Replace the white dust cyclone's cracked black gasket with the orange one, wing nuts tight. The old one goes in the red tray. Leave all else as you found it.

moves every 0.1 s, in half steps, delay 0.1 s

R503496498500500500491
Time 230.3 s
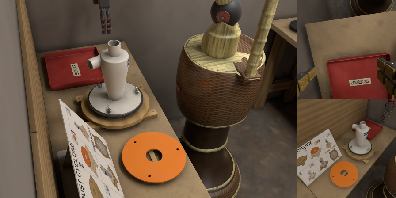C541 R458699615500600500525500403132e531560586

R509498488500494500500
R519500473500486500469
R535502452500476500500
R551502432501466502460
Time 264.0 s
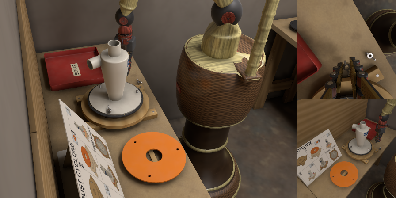C541 R487732569500600500598500482015e520564567

R504536500
R503520501499500503500
R504514500
R502506499
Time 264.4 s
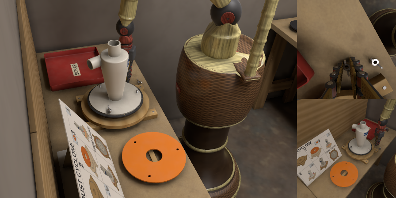C541 R488742569500600500598500482015e513571567

hold
hold
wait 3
R503498498
hold
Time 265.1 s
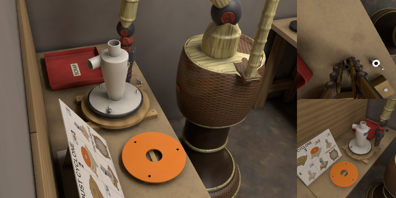C541 R488744569500600500598500482015e512572567

hold
hold
R503498501500500500515
hold
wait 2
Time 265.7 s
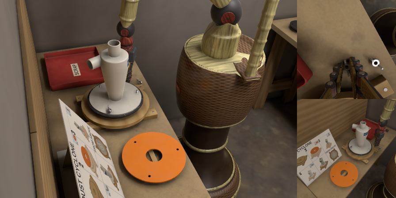C541 R488744569500600500598500482015e512572567

hold
hold
hold
hold
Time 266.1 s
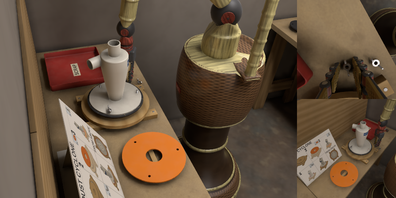C541 R488743569500600500598500482030e512572567

hold
hold
R502476499
R502448499
R503420498
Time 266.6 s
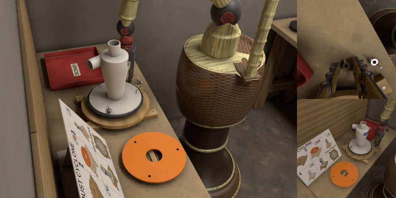C541 R488740569500600500598500482030e513571567

R513406490500504500491
R535416469500516500500
R557438447500526500482
R572462432499532498500
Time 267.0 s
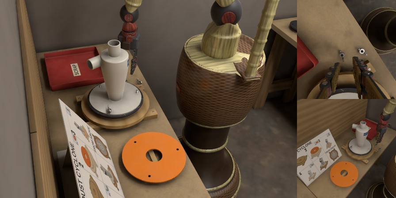C541 R493723564499600500597501475028e528557564

R576476424499534498482e538472453
R576484420499536498500e540480449
R572484415499538498491e546486448
R563488409497538499500e545494449
